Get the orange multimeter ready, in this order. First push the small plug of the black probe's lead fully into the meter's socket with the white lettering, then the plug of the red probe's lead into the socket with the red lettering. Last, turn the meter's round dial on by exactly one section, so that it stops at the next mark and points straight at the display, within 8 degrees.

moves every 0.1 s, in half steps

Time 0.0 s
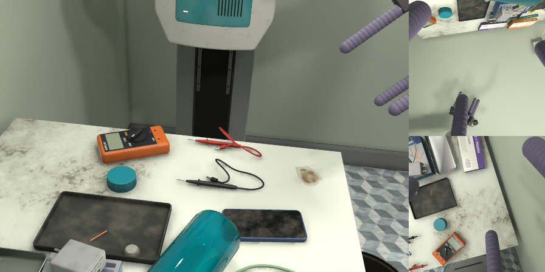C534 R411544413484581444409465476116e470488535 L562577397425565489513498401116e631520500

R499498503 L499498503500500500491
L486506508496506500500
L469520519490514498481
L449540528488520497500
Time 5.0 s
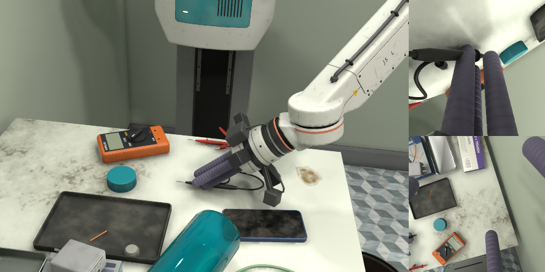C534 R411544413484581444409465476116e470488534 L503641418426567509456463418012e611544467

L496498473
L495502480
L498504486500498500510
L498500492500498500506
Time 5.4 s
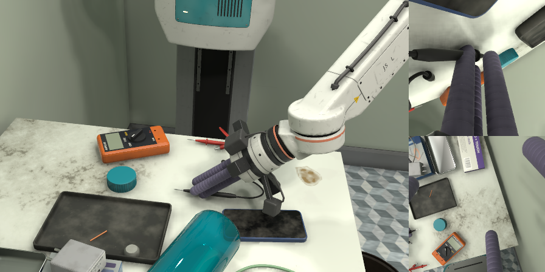C534 R411545413484581444409465476116e471488535 L503642413426567509456463418012e609546465

hold
hold
hold
hold
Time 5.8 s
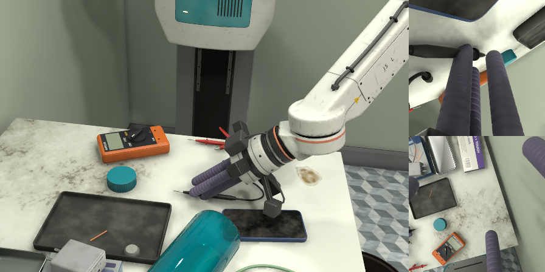C534 R411544413484581444409465476116e471488535 L503642412426567509457463418018e608546465

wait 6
L500498504
hold
hold
hold
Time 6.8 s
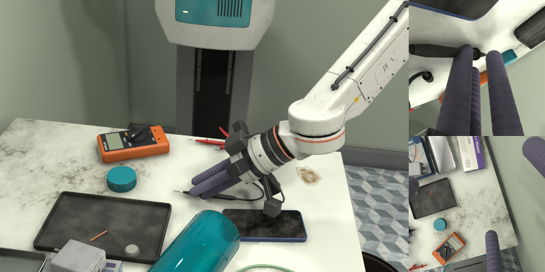C534 R411544413484581444409465476116e470488535 L503642413426567509457463418018e609546465

L502482504500504500500
L504468505501508502500
L510460508502516508500
L520462515504524514508
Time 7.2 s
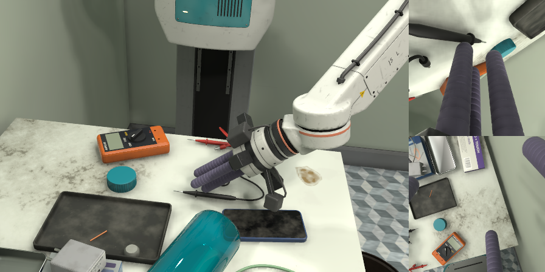C534 R411544413484581444409465476116e471488535 L504636414425565514452462421018e610545466

L531468519507528515500
L537476523507530515516
L539484522505530515500e515542495
L537492523505528515508e509546491
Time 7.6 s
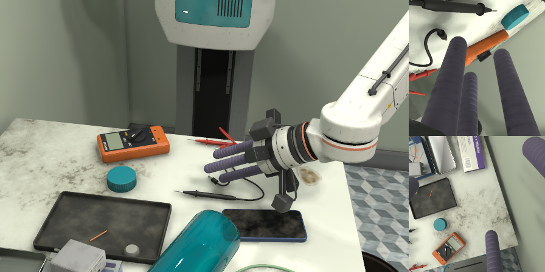C534 R411544413484581444409465476116e470488535 L512631418424555533440459431034e615552466

L534496522507528515500e497540488
L528496518506528513500e489540485
L514496511503518507500e488526488
L503500505
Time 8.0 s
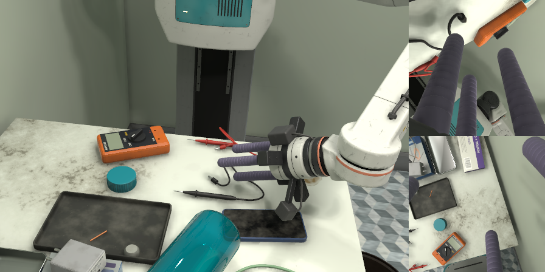C534 R411545413484581444409465476116e471488535 L518631421426547548433456441042e615559465

hold
L499498503
L496500502500502500476
L483512506501510502500
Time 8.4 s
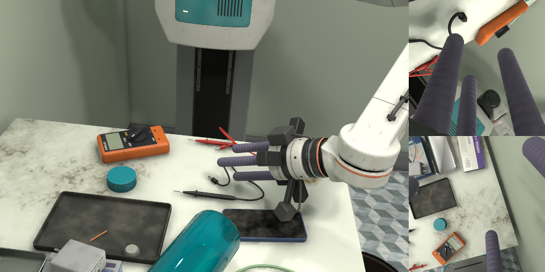C534 R411544413484581444409465476116e471488535 L518631421427547549432456441042e614559464

L469526510501520502500
L466534513501526502500
L471534513501524502500
L483528512500514500500
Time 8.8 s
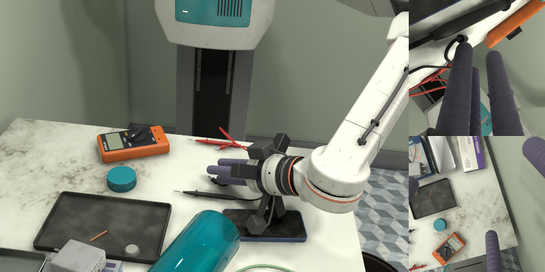C534 R411545413484581444409465476116e471488535 L511638423436545562424455453018e602566458

L494518507
L500510504
L501506502500500500500
hold
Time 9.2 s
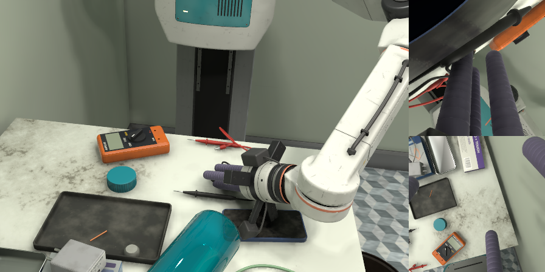C534 R411544413484581444409465476116e471488535 L511641424437545563423455455018e600568457

hold
hold
hold
L500502500500500500482
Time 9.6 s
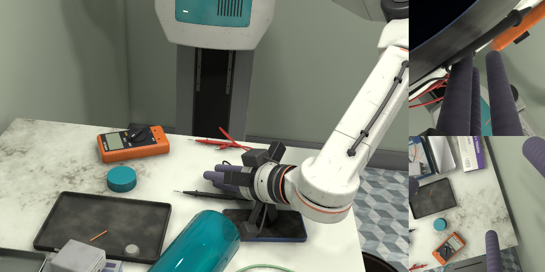C534 R411544413484581444409465476116e471488535 L511641424437545563423455455018e600568457

hold
L501504502
hold
hold
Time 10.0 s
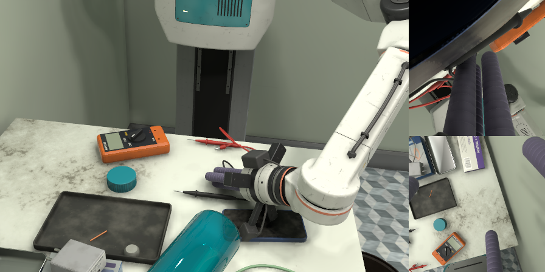C534 R411544413484581444409465476116e470488534 L511641423437545563423455455009e599568457

hold
L500500504
L500496504
L500492504
L501486502
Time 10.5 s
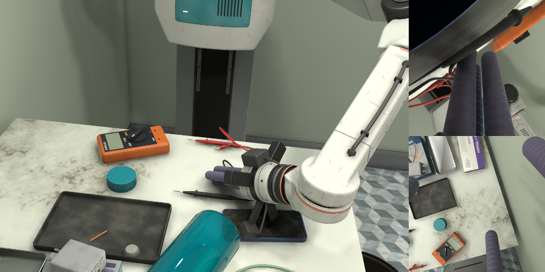C534 R411545413484581444409465476116e471488535 L511641424437545563423456455009e600568457

L501482502
L499482503
L499488503
hold
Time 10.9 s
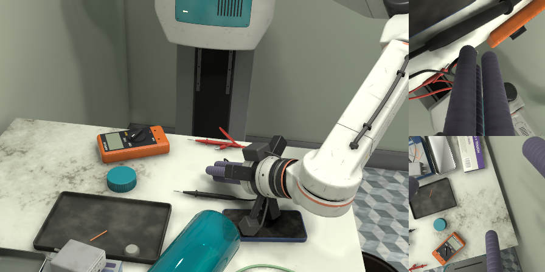C534 R411544413484581444409465476116e471488535 L511638424437545563423456455009e600566457

hold
L493488481497492497500
L487480462495486494500
L485490454493484494500
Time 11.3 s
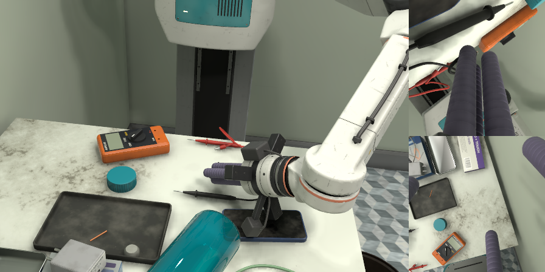C534 R411544413484581444409465476116e471488535 L509636418434548558425456451009e599564457

L485504458493484494500
L491506476
L497502493499496498500
hold
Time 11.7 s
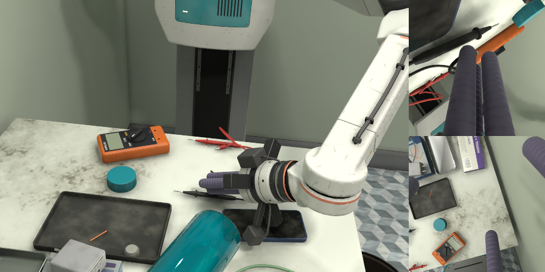C534 R411545413484581444409465476116e471488535 L507637413432551553427457447009e597564457

hold
L501504502
L501510502500498500500
L501510502
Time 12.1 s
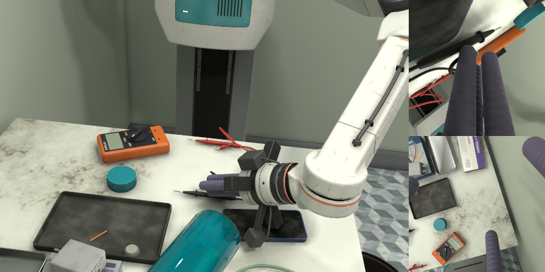C534 R411545413484581444409465476116e471488535 L508639413432551552427457446009e597565457

L501506502500500500510
hold
hold
L499500503
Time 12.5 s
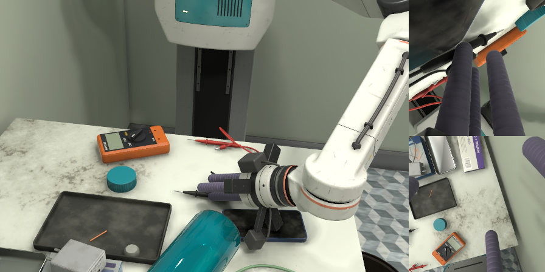C534 R411544413484581444409465476116e471488535 L508639413432551553427457446019e597565457

L499502503
L501500502498500501493
L501498502
hold
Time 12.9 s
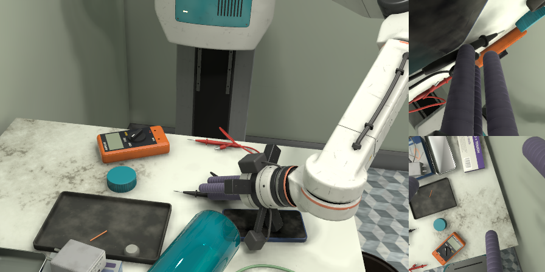C534 R411544413484581444409465476116e471488535 L508640413431551552427457447013e597566457

L499498503500500500497
L499498503500500500494
L499498503500500500494
L501498502499500498494
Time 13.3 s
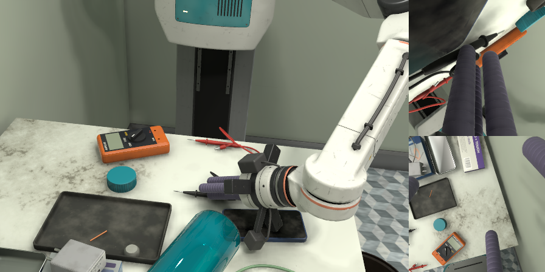C534 R411544413484581444409465476116e471488535 L508640413431551552427457447011e597566457

L501492502
L499484503500500500500
L499478503
L499476503
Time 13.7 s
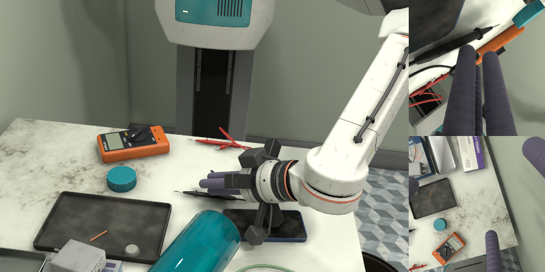C534 R411544413484581444409465476116e471488535 L508637413432551552427457447011e598564457

L499482503
hold
hold
hold
L499490503494502496500e498494501
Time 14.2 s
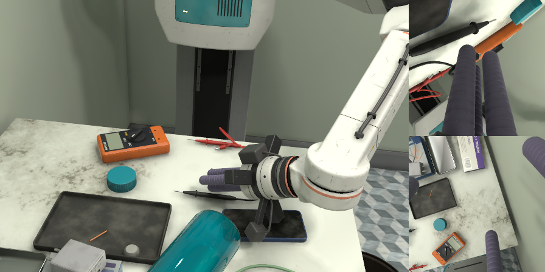C534 R411544413484581444409465476116e471488535 L508635413432551552427457447011e598563457

L498480505486506489500e497474503
L494472516479510483500
L487470524476512480500
L481474531473512479500
